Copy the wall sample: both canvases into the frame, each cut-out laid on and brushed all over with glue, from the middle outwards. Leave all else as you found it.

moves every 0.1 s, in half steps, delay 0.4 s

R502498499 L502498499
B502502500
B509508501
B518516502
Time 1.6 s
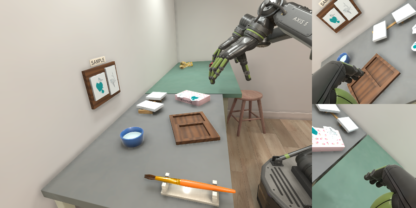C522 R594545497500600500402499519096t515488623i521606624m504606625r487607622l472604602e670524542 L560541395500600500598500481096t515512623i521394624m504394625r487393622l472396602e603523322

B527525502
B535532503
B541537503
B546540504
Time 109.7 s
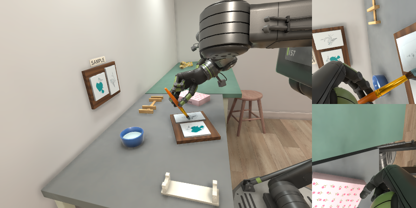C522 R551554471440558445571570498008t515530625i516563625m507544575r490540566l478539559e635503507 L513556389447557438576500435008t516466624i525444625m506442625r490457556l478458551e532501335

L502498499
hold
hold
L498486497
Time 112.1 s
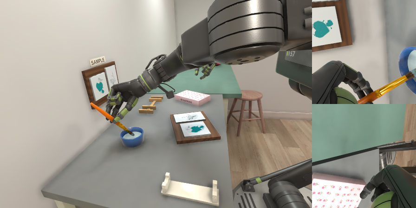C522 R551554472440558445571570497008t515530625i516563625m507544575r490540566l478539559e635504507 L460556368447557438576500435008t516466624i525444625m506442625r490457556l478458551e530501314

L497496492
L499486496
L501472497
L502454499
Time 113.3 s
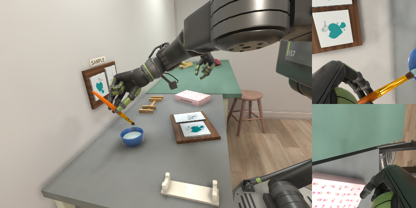C522 R551554471440558445571570498008t515530625i516563625m507544575r490540566l478539559e635504507 L465546370447557438576500435008t516466624i525444625m506442625r490457556l478458551e531495313

L602500547
L600500549
L594504547e509508571
L576516538
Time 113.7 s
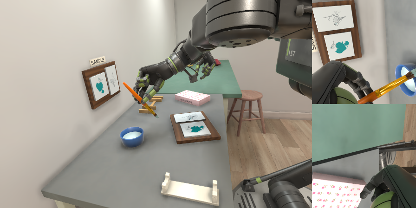C522 R551554472440558445571570497008t515530625i516563625m507544575r490540566l478539559e635504507 L485546380446557438576500435008t516466624i525444625m506442625r490457556l478458551e531494320

L554528524e506532542
L528530510e502544521
L508526502e499540510
L501514497
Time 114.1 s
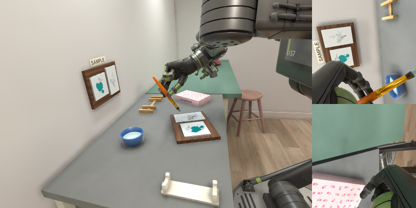C522 R551554471440558445571570497008t515530625i516563625m507544575r490540566l478539559e635504507 L506546391447557438576500435008t516466624i525444625m506442625r490457556l478458551e532496334

hold
L502498499
hold
hold
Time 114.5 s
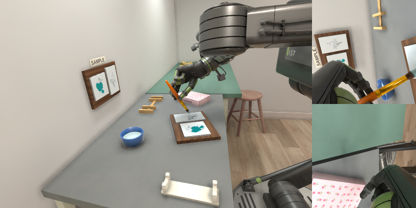C522 R551553471440558445571570498008t515530625i516563625m507544575r490540566l478539559e635503507 L514552395447557438576500435008t516466624i525444625m506442625r490457556l478458551e532503339

hold
L499498498
hold
hold
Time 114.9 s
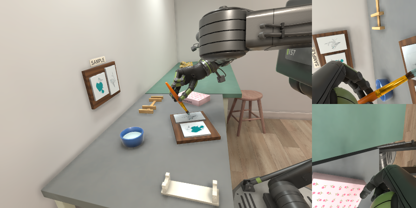C522 R551554471440558445571570498008t515530625i516563625m507544575r490540566l478539559e635503507 L514553395447557438576500435008t516466624i525444625m506442625r490457556l478458551e532504339

hold
L504508499
L503516498e500520500
L496512491e498522489
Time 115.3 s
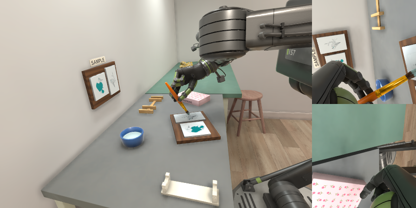C522 R551554471440558445571570497008t515530625i516563625m507544575r490540566l478539559e635503507 L513553395447557438576500435008t516466624i525444625m506442625r490457556l478458551e532504339

L484502480e496508479
L478498474e494496473
L478498471e495494474
L483486478e496486479
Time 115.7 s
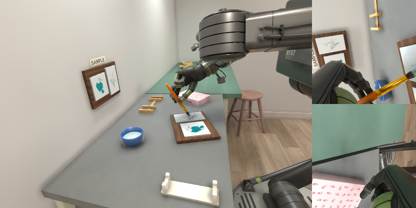C522 R551554472440558445571570498008t515530625i516563625m507544575r490540566l478539559e635503507 L514555395447557438576500435008t516466624i525444625m506442625r490457556l478458551e533506339

L494474492
L519482518
L541496540e511518553
L534512533e510526544
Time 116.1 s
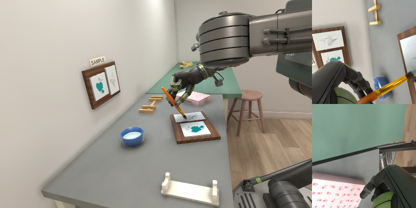C522 R551554471440558445571570498008t515530625i516563625m507544575r490540566l478539559e635504507 L509556390447557438576500435008t516466624i525444625m506442625r490457556l478458551e531506334

L511518509
L486512493e500496500
L471502486
L464498486
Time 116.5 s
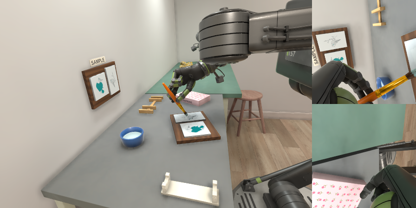C522 R551554471440558445571570498008t515530625i516563625m507544575r490540566l478539559e635504507 L512553393447557438576500435008t516466624i525444625m506442625r490457556l478458551e532506337

L464496486
L473484489
L491476494
L532484508
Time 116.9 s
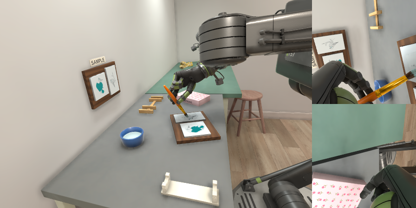C522 R551554471440558445571570498008t515530625i516563625m507544575r490540566l478539559e635504507 L511556394447557438576500435008t516466624i525444625m506442625r490457556l478458551e532506338

L564498520
L550510517
L516518506
L484512498
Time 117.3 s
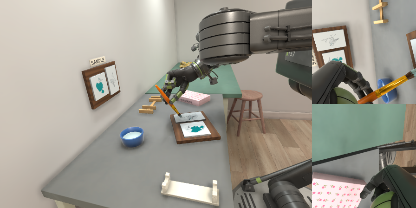C522 R551554471440558445571570498008t515530625i516563625m507544575r490540566l478539559e635504507 L505553392447557438576500435008t516466624i525444625m506442625r490457556l478458551e531504334

L466504499e500492500
L457498500
L457496500
L468486500
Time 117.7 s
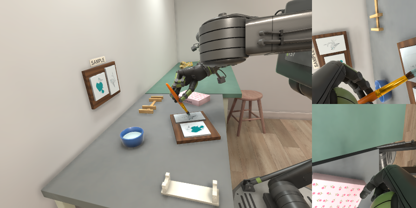C522 R551554472440558445571570497008t515530625i516563625m507544575r490540566l478539559e635504507 L514555395447557438576500435008t516466624i525444625m506442625r490457556l478458551e533507339

L489474498
L537482497
L576498495
L562512495e504532514
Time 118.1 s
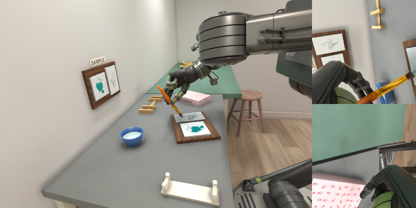C522 R551554471440558445571570498008t515530625i516563625m507544575r490540566l478539559e635503507 L506556396447557437576500435008t516466624i525444625m506442625r490457556l478458551e532506338

L526516499e505540511
L516512513e508538519
L524504529e512534533
L533498538e516508549
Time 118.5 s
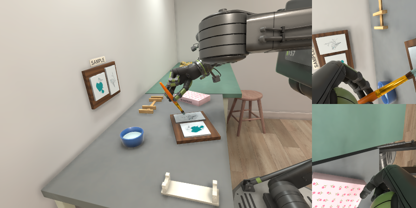C522 R551554471440558445571570498008t515530625i516563625m507544575r490540566l478539559e635503507 L511553395447558438576500435008t516466624i525444625m506442625r490457556l478458551e532505338

L534496537e517486554
L525484527e511472538
L513476513e507466524
L507480503
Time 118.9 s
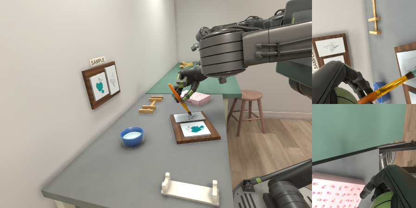C522 R551554471440558445571570498008t515530625i516563625m507544575r490540566l478539559e635504507 L517556399447558438576500435008t516466624i525444625m506442625r490457556l478458551e534513342

hold
hold
hold
L495486496
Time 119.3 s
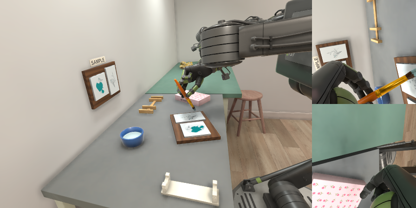C522 R551554472440558445571570497008t515530625i516563625m507544575r490540566l478539559e635504507 L522553405447557438576500435008t516466624i525444625m506442625r490457556l478458551e536508350

L487474492
L464470476e489498469
L440474461e481504443
L419484448e480486434
